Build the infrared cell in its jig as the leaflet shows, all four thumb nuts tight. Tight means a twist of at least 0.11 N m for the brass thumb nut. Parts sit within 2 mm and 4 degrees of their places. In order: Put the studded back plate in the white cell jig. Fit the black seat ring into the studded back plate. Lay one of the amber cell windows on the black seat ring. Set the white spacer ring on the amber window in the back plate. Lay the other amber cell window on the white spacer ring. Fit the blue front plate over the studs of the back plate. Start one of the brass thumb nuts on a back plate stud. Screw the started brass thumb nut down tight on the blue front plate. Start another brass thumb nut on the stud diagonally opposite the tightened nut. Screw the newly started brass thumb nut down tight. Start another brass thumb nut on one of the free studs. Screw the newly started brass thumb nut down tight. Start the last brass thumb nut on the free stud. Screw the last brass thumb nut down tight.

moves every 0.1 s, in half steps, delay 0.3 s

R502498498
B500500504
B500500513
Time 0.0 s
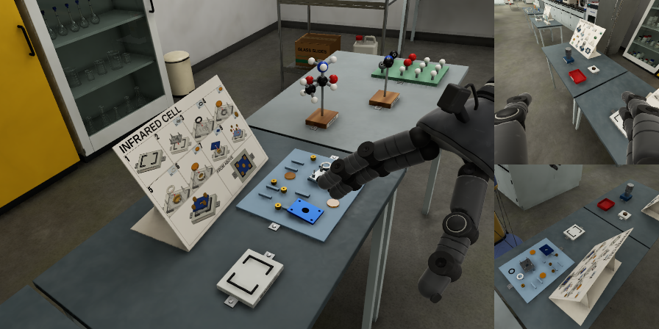C535 R529583332426560470463500593152t500408677i515590678m485590678e597513464

B500500518
R499500494 B500500513
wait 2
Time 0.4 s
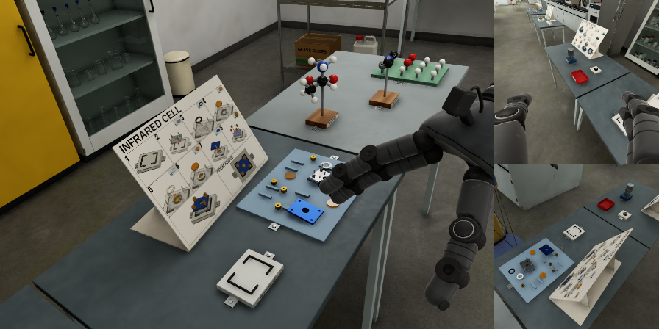C535 R530583327427560468460500592152t500408677i515590678m485590678e593514461

hold
hold
hold
R502498498500500498500t500501500i500499500m500499500
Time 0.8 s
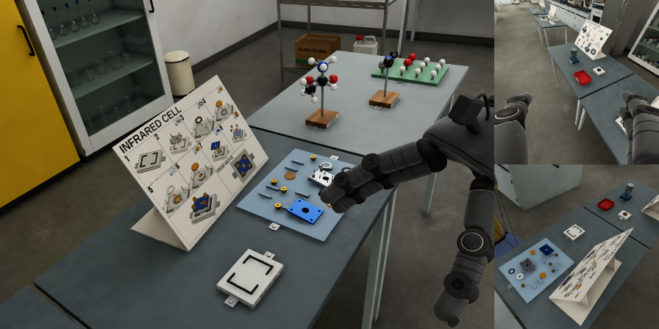C535 R530583326427560467459500591152t500408677i515590678m485590678e592513460

R502498500501502494500t500510500i500490500m500490500
R501498504499506488500t500512500i500488500m500488500
R500496508498508482500t500511499i500489499m500489499
R501496516499510478500t500508499i500490499m500490499
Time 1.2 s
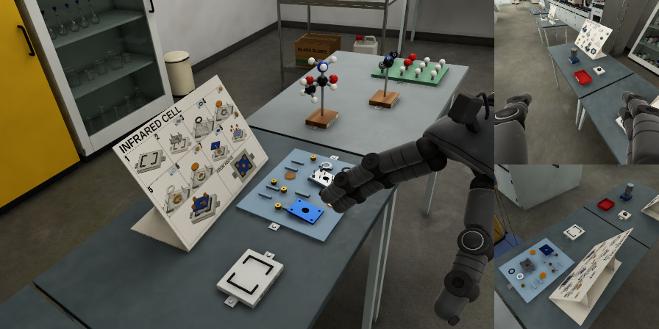C535 R530583326428561467459501591152t500409677i515589678m485589678e592514461

R501496526499512478500t500507500i500489500m500489500
R504496538500514480500t500506500i500488500m500488500e519476512
R504496550502516481500t500506500i500488500m500488500e538448516
R507496564501516487500t500507500i500488500m500488500e541458528
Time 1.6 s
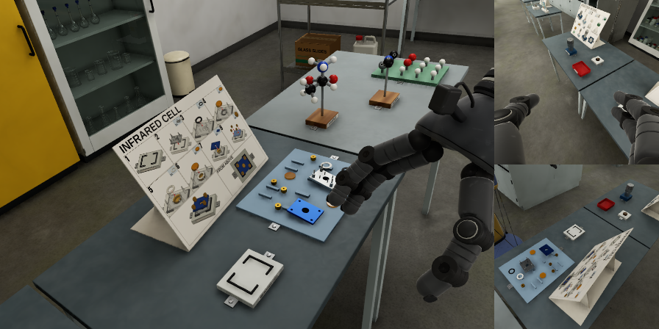C535 R530583330435570471466507594128t500423676i515574678m485574678e593512460

R509496574498516492500t500508500i500488500m500488500e537486547
R508498584499518496500t500508500i500488500m500488500
R509500592499518496500t500509500i500488500m500488500e541498561
R510498596500518498500t500509500i500488500m500488500e563470558
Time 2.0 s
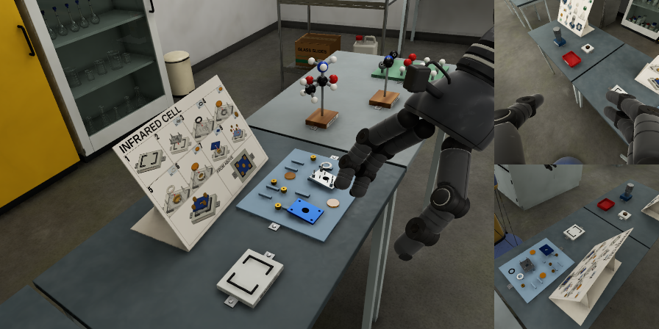C535 R532583345440577479480510597102t500432677i515557678m485557678e602504467

R510498598500518498500t500510500i500488500m500488500e567468557
R512496598500518498500t500510500i500488500m500488500e558488561
R510498598500516498500t500510500i500489500m500489500e551508565
R509500600502518498500t500511500i500495500m500495500e550512563
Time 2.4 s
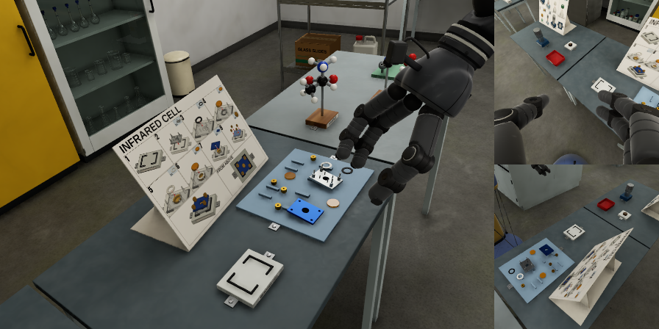C535 R533583364439578486492512599081t500442677i515545678m485545678e610501477

R509504602502518498500t500512500i500496500m500496500e551514559
R511508600502518500500t500512500e553510556
R510516598502518500500t500502499i500497499m500497499e564486544
R510530598502518500500t500511497i500489498m500489498e560492543
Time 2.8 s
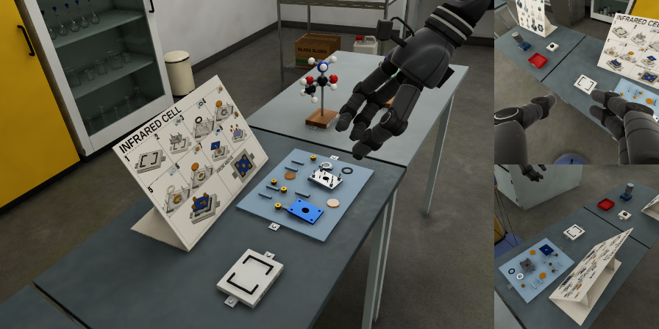C535 R535583389438579494506512599055t500456677i515534678m485534678e625500493

R510540598500518500500t500503500i500499500m500499500e547522549
R509552600500518500500t500513498i500493499m500493499e536546556
R509562602500520500500t500500501i500505501m500505501e534552554
R509568600502520500500e532554553
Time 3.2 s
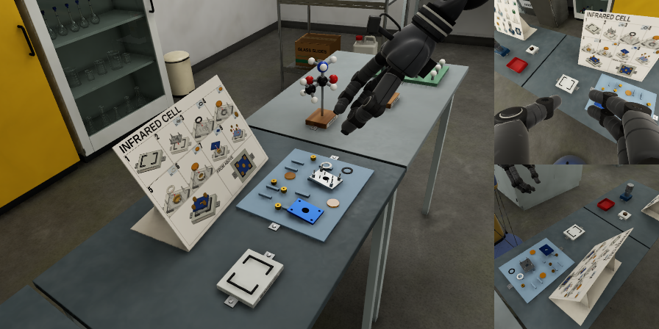C535 R537588409438578501517512598041t500465675i515528677m485528677e635499501

R510568598502518500500e533556550
R512570594500518500500e533558550
R511570590500518500500e533560548
R509572582500518500500e530560545
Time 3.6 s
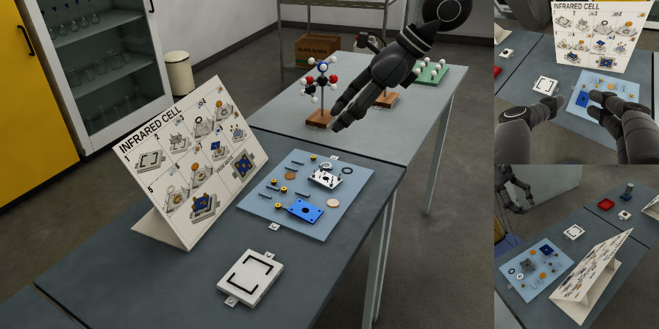C535 R539604434439579510532513594041t500467676i515531678m485531678e644512515

R507570574498518500500e526560537
R505568562495518495500e519554531
R504568550489516486500e513544522
R500566539484516475500e499540515
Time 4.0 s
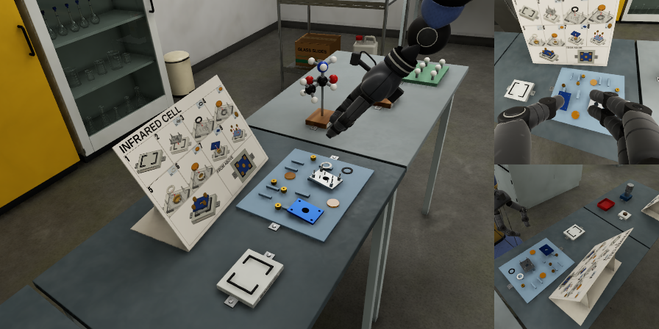C535 R540620454441579517544514589043t500467676i515532678m485532678e651524524

R500562529480514465500e482532502
R496554519477514460500
R496542511477514460500
R497530505482510465500
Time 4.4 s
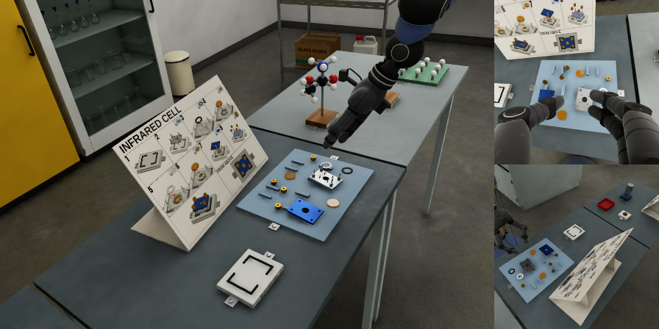C535 R541634462454588515555515582043t500467676i515532678m485532678e651530526

R498520498486506472500e462492477
R500510498492504483500e477478480
Re489482488
hold
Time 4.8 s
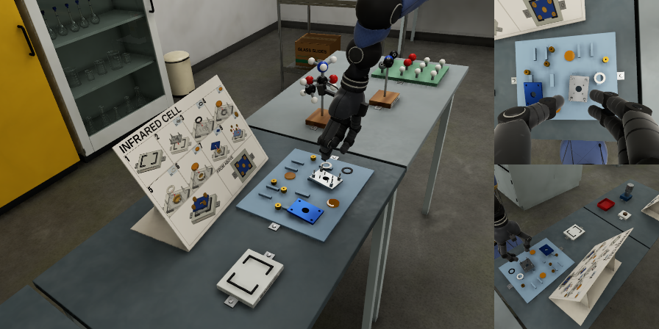C535 R541644465483599502566509574043t500467676i515532678m485532678e642533523

hold
hold
hold
hold
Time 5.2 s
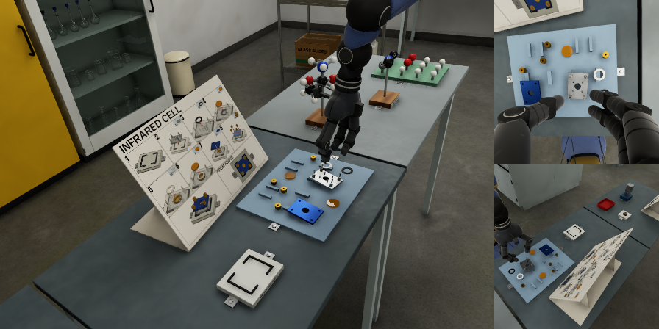C535 R541645465486599502567508574043t500467676i515532678m485532678e640530521

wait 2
R502498498
hold
R501496496
hold
R501496496
hold
